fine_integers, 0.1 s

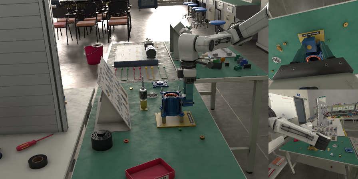R 682 -119 866, 0 0 -100, 1 100 0, 51. Base. Camera 918 1108 1369, 0 -93 -36, -100 2 -5
68156,-11890,86591,90,31412,37,5143,0,0,0

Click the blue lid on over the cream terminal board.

68313,-12776,86858,91,31412,25,1143,-3,-24,-2
